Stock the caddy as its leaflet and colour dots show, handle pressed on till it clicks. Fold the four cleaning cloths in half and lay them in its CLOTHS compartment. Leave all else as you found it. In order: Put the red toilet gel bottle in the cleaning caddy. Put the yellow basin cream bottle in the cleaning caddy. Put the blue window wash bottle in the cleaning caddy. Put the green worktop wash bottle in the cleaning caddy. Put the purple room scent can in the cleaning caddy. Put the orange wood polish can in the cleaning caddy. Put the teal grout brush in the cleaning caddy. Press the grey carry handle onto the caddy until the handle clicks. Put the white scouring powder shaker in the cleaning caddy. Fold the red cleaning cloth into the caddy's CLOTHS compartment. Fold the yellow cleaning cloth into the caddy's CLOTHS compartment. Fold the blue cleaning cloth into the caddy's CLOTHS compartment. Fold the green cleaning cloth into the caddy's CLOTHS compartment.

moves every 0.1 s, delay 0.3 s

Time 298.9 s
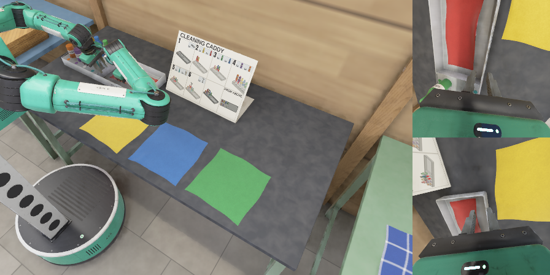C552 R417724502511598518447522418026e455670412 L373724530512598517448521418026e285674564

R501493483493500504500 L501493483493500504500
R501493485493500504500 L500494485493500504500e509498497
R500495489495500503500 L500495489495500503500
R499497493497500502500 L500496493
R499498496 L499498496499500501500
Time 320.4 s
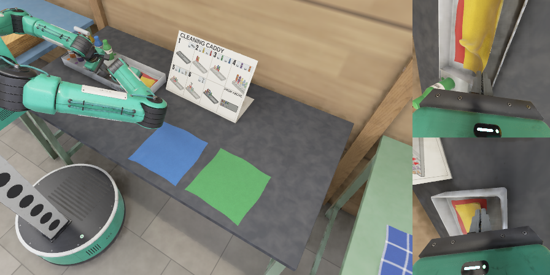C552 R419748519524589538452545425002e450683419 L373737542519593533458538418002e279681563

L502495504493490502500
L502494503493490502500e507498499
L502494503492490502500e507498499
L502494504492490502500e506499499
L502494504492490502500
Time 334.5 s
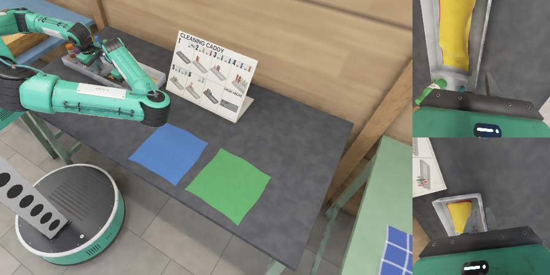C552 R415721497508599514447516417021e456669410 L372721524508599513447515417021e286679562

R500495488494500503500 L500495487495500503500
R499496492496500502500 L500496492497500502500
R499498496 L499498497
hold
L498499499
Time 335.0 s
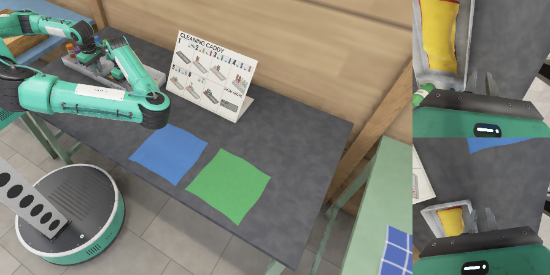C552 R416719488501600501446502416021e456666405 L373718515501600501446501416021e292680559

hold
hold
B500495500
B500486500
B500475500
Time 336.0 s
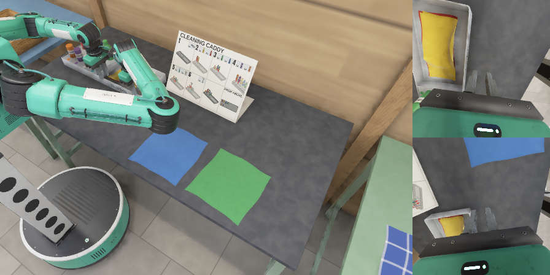C552 R426718481500600500446501416021e465665399 L383718509501600500446500416021e301681553

B501436499
B500434499
B500434499
B500436499
B500439499
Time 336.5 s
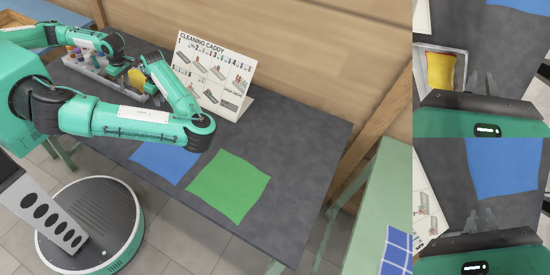C552 R454719463500600501445501416021e491665382 L411718491500600500446500416021e328681537

B500444499
B500450499
B500457499
B500466500
B500476500
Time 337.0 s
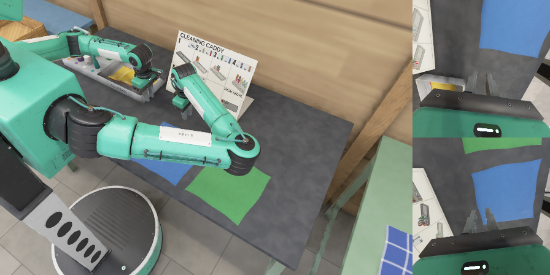C552 R483719444500600501445501416021e520665363 L440718472500600500445500416021e357680518

B500486500
hold
hold
hold
hold
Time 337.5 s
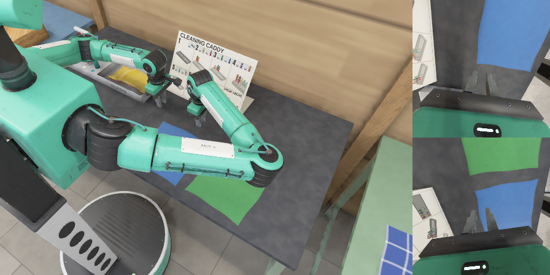C552 R495719437500600501445501416021e534665354 L452718465500600500445500416021e371681509

hold
R497502495500500500531 L497502495500500500531
R494506491 L493506491
R490511483 L490511483
R487516476 L487516476
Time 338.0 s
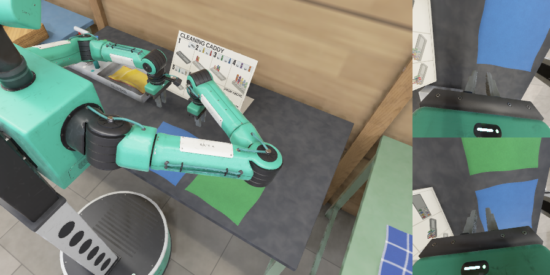C552 R494719437500600501445501416022e534665354 L452718465500600500445500416022e372681509

R485520471500499500500 L485520470
R485523470 L484523468
R485526471 L484527470500499500500
R485529474 L485529474
R488530481 L488530481
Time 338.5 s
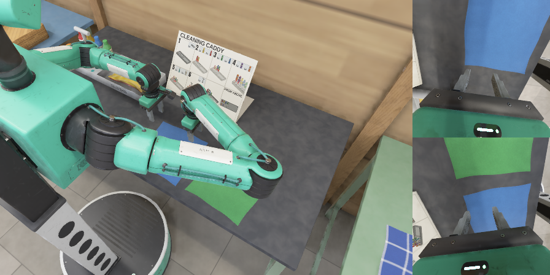C552 R488728425500600500446500416052e533667346 L445727453500600500445500416052e371687507

R492529487 L492530487
R495522493 L495523493
R496514496 L496514496
R497506498 L497506498
R498501499
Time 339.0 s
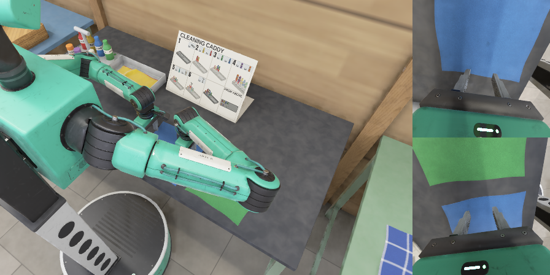C552 R482744415500600500446500416052e531671338 L439744442500600500446500416052e369697501

hold
L499499500
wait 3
R500498500 L500499500
hold
R499499500 L499499500
hold
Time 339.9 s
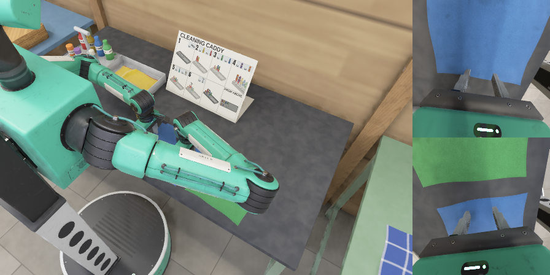C552 R482746414500600500446500416052e530673338 L439746442500600500446500416052e368699500

hold
R499502500 L499502500
R499505500 L499505500
R499509500500499500500 L498509499
R499512501 L498512499
R499513501 L498514500
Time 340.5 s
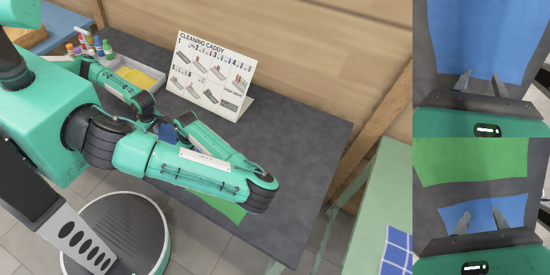C552 R482747414500600500446500416052e530673338 L439747442500600500446500416052e368699500

R499513501 L499513500500499500500
R499510500499499500500 L499510500
R499506500 L499506499
R499502500500500500500
hold
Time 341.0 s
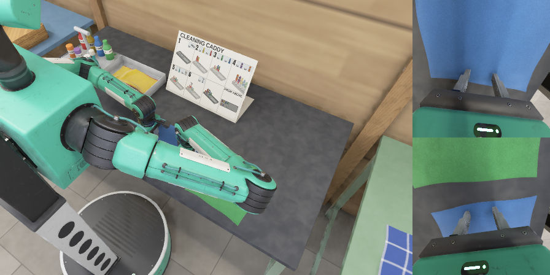C552 R482754415500600500447500415052e530676339 L439754442500600500447500415052e366702499

hold
R499502500500500500497 L498502500500500500497
hold
R499502499499500501497
Re501498503 L499502500500500500497
R498502499500500500497
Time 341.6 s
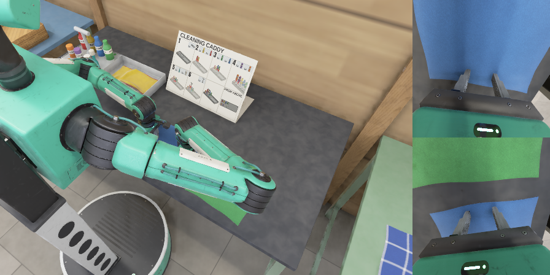C552 R482755415500600500447500415050e530676340 L439754442500600500447500415052e366702499

L499502500500500500497
R498502499499500501497
L498502500500500500497
R498502499500500500497
L499502500499500500497
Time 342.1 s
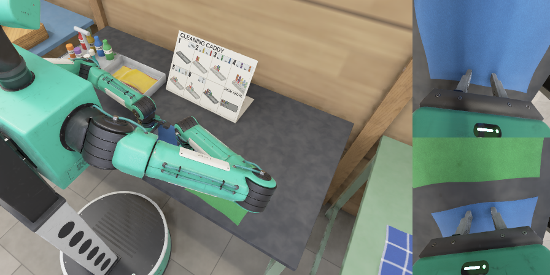C552 R482755415501600500447501415045e530676340 L439754442500600500447500415045e366702499

R498502498499500501497
L498502499500500500497
R499502499500500500497
L498502499500500500497
R498502498499500501497
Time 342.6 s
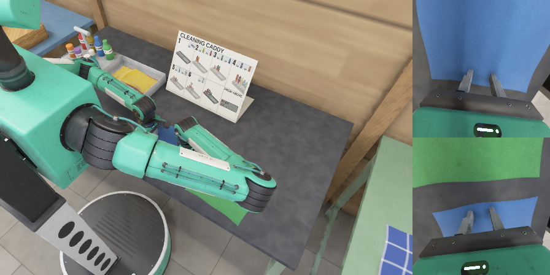C552 R482755415500600500447500415038e530676340 L439754442500600500447500415040e366702499

L498502499499500500497
R499502499500500500497
L499502500500500500497
R498502498499500501497
L498502499500500500497
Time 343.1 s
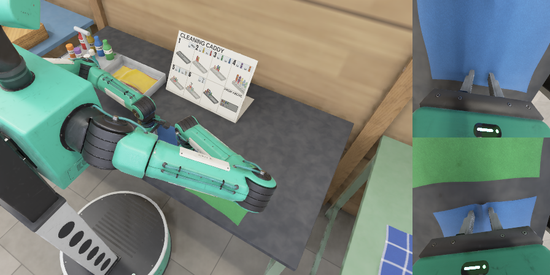C552 R482755415500600500447500415033e530676340 L439754442500600500447500415033e366702499

R499502499500500500497
L498502500500500500497
R498502498499500500497
L499502500500500500497
R499502499500500501497
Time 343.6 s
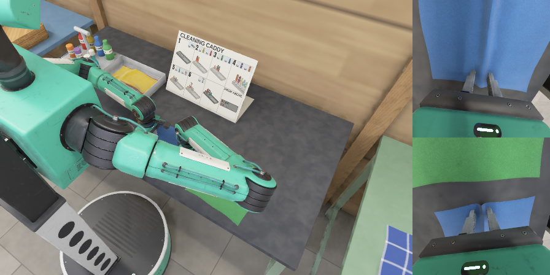C552 R482755415500600500447500415026e530676340 L439754442500600500447500415028e366702499

L499502500500499500497
R499502499499500500497
L499502500500500500497
R499502499500500500497
L498502500500500500497
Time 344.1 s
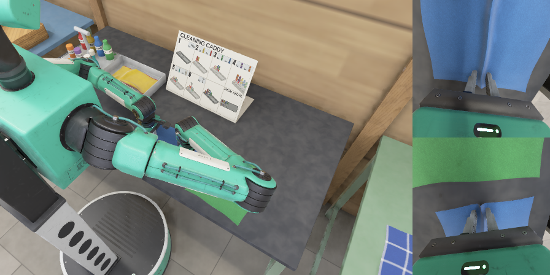C552 R482755415500600500447500415021e530675340 L439754442500600500447500415021e366702499

R498502498500501501497
L498502500500500500497
R499502498499500500497
L499502500500500500497
R499502499499500500497
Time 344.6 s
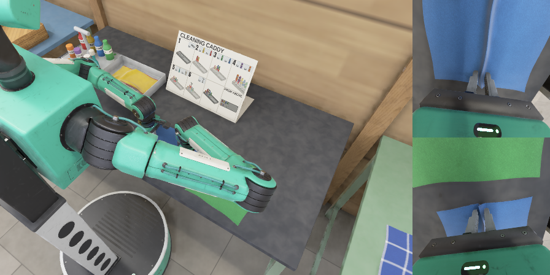C552 R482755415500600500447500415014e530676340 L439754442500600500447500415017e366702499

L498502500500500500497
R499502499500500500497
L499502500500500500497
hold
hold
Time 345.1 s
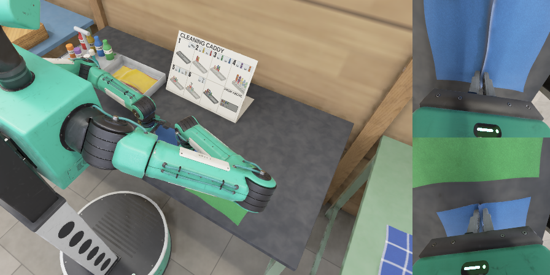C552 R482755415500600500447500415009e530676340 L439754442500600500447500415009e366702499

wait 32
R499502500500500500497 L499502500500500500497
hold
hold
hold
hold
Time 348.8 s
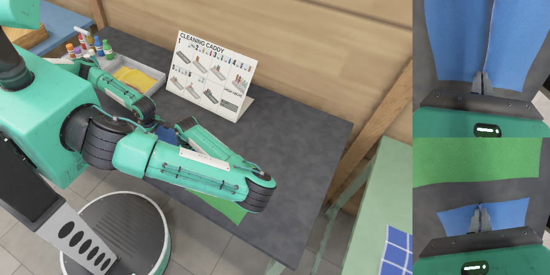C552 R482755415500600500447500415002e530676340 L439754442500600500447500415003e366702499

R500498500 L499498500
R500492500 L499493500
R499483500 L499483500
R498475499 L498475499
R499470500 L498470499
R499467500 L499468500e508485507
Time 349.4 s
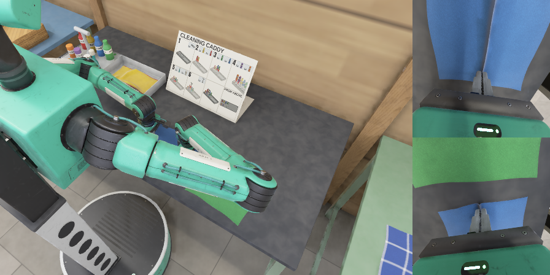C552 R483752415500600500447500415002e530675340 L439752442500600500447500415002e366702499

R499467500 L499467500
R499467500 L499467500
R499467500 L499467500e510474511
R499467500 L499467501e511466514
R499467502 L499468502e510462514
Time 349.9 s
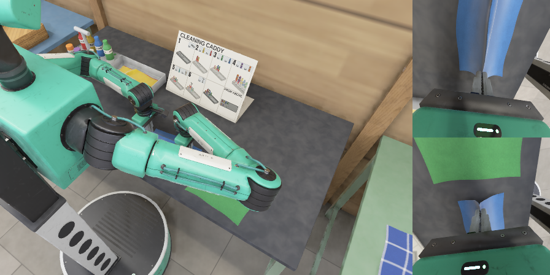C552 R482736415500600500447500415002e531669338 L439736442500600500447500415002e370695502

R498468505 L498469505e505466513
R496472513 L496471512e497475512
R493477520 L494476520
R492481525 L492482526
R492485528 L492486528e481481514
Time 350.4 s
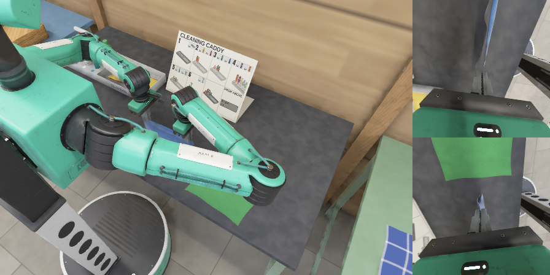C552 R482718417500600500447500415002e533663339 L439718444500600501447501416002e375678508

R492488527 L492488526e481473515
R493490523 L493489523e482479512
R495492516 L495492517500499500500e487489507
R496495510 L496496510
L498497505500500500500
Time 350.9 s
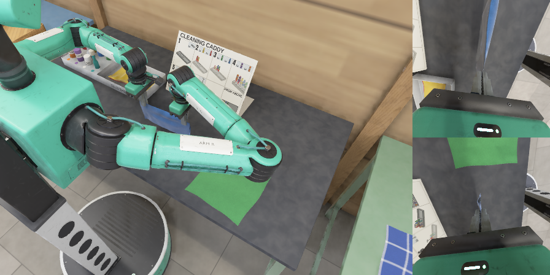C552 R479709431500600500447500415002e534665357 L436709458500600500447500415002e366667516

R498499501
hold
hold
hold
hold
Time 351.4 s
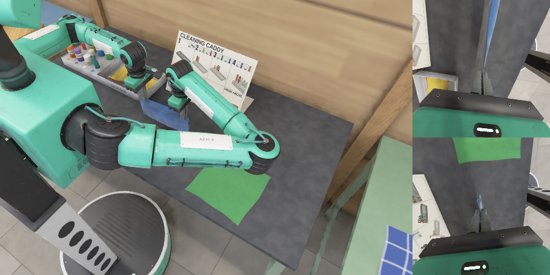C552 R478708435500600500447500415002e534665363 L435708462500600500447500415002e362664518

hold
hold
hold
B500501500
B500507500
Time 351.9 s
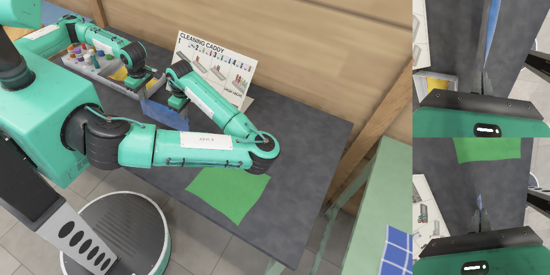C552 R478708435500600500447500415002e534665363 L435708462500600500447500415002e362664518

B500517500
B500527500
B500537500
B500546500
B500553501
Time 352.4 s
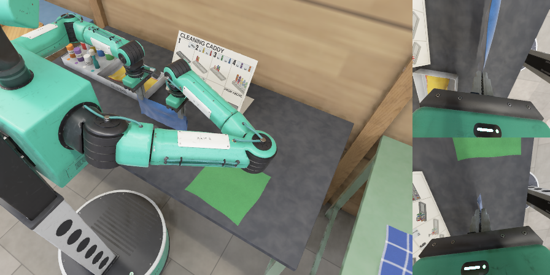C552 R474708437500600500447500415002e531666365 L431708464500600500447500415002e359664520

B500559501
B500563500
B500566500
B500566501
B500565501
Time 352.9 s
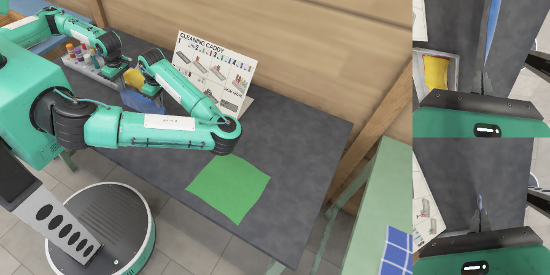C552 R450708453500600500447500415002e509666380 L407708480500600500447500415002e337664534

B500563501
B500559500
B500552500
B499544500
B499536501
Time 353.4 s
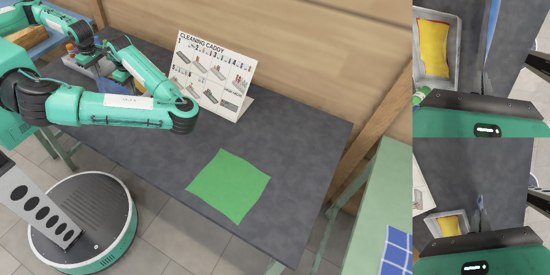C552 R420708473500600500447500415002e479666399 L377708499500600500447500415002e307664553

B500527501
B500516500
B500506500
hold
hold
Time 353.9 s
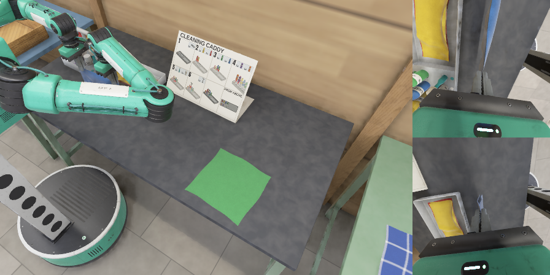C552 R402708484500600500448500415002e460666411 L359708510500600500447500415002e287664566

hold
hold
hold
hold
hold
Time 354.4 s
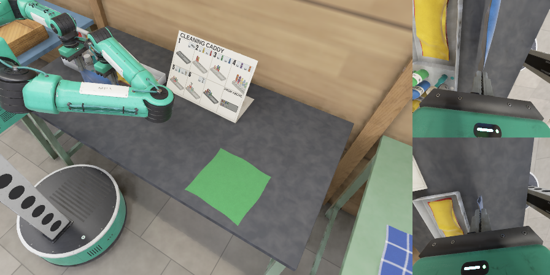C552 R402708484500600500448500415002e459665412 L359708510500600500447500415002e286664566

hold
hold
hold
hold
hold
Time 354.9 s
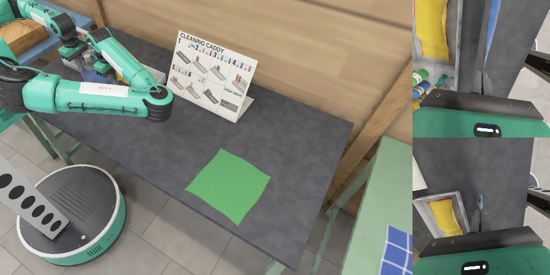C552 R402708484500600500448500415002e459666412 L359708510500600500447500415002e286664566

R500499503 L500499503
R502499507501500499500 L502499508501500499500
R505498514502500498500 L506498515502500498500
R508498520503500498500 L508498520503500498500
R510498524504500498500 L510498524504500498500
R511498526505501498500 L512498526505500498500
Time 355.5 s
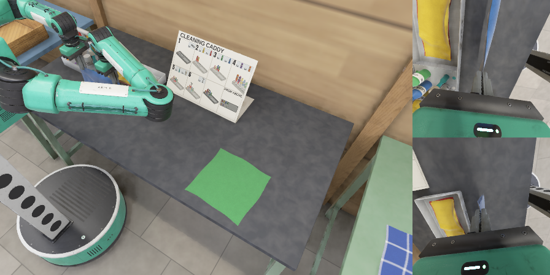C552 R403708486501600501448501415002e458666413 L360708513501600501447501415002e285664567

R512497526505501497500 L512497527505501497500
R512497526504500497500 L512497527504501497500
R511497527504500497500 L512498527504500497500
R511497527505500497500 L512498527505500497500
R512498526505500497500 L512498527505500497500
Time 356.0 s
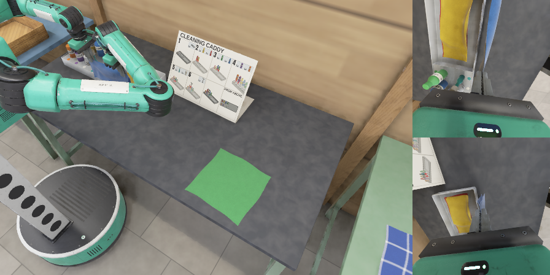C552 R410707499505600508447509416002e458666419 L367707527505600508447510416002e284661567

R512498526505501497500 L512497527504500497500
R511497527504501497500 L512497527504501497500
R512497527504500497500 L512498527505501497500
R511498526505500497500 L512498527505500497500e503494500
R512498526505500497500 L512498526505500497500e503494500
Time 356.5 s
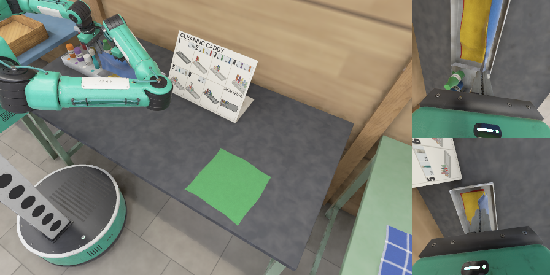C552 R418706514510598515447518417002e457666426 L375706542510598515447518417002e284659568

R512499525506500497500 L512499525505500497500
R512500523506500496500 L512500524506500496500
R512501522507500496500 L512501523507500496500
R512501522507500496500 L513502522507500496500
R513502522507500496500 L513502521507500495500
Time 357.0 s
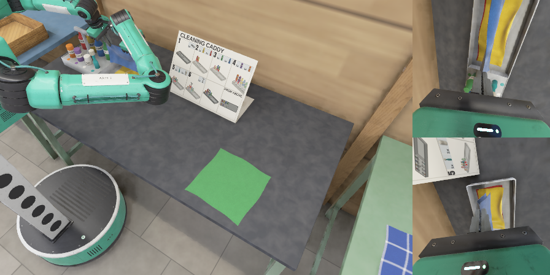C552 R425706529515596524448528419002e455666432 L383706556515596524448528419002e285657568

R512503521507500496500 L512503521506501495500
R510506518506500496500 L510506518506500496500
R508509514505500496500 L507509514505500497500
R504509507 L503509507503500498500
R500508501502500499500 L500508501
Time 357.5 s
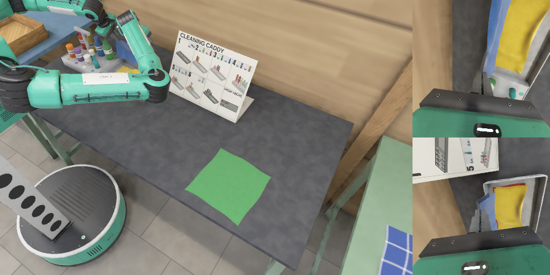C552 R433708541522591535451541423002e454667436 L390708568523591535450541424002e286657567

R498504499 L499504499
L499501499
hold
hold
hold
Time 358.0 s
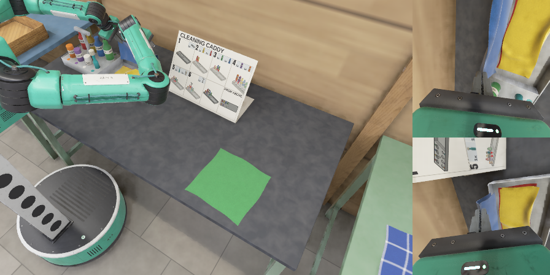C552 R435712544525589538452546425002e453670436 L392712571525589538452545425002e287660567

R499499499
hold
hold
hold
hold
